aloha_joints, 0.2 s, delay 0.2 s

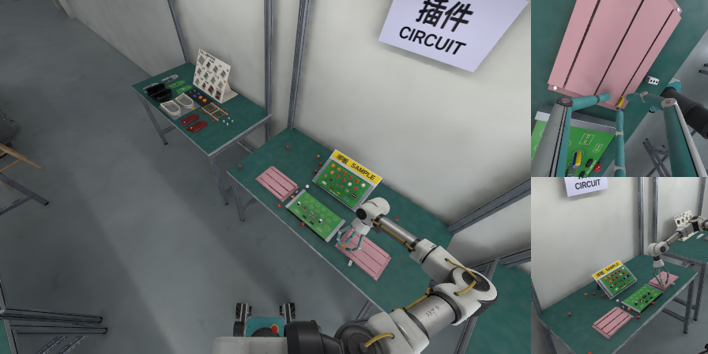R joints 75 73 -94 103 98 -76 -107, 437 -403 794, -21 22 -95, -67 68 31, 33, tips 0 -26 200, 19 10 200, -19 11 199. Torso joints 365. Base. Camera 72 -6 1881, 59 0 -81, 0 -100 0
[1.300, 1.266, -1.632, 1.798, 1.707, -1.330, -1.866, 0.19, 0.000, -0.026, 0.200, 0.019, 0.010, 0.200, -0.019, 0.011, 0.199, 0.365, 0.000, 0.000, 0.000]

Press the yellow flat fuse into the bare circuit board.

[1.308, 1.326, -1.639, 1.963, 1.548, -1.301, -1.733, 0.13, 0.000, -0.019, 0.200, 0.014, 0.008, 0.200, -0.015, 0.009, 0.199, 0.365, 0.000, 0.000, 0.000]
